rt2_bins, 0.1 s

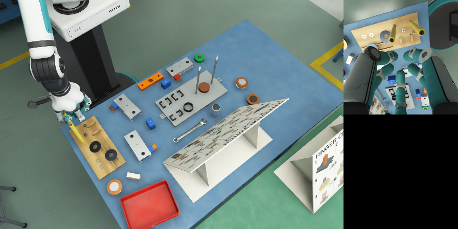R 467 -260 212, -3 1 -100, -29 96 2, 28, tips 0 -22 146, 21 -7 147, 13 18 147, -13 18 147, -21 -7 147. Base. Camera 1035 -326 1025, -36 33 -87, 67 74 0

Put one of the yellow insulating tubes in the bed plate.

0 129 119 125 128 126 122 209 128 128 128 128 128 128 128 128 128 128 128 128 128 128 128 128 128 128
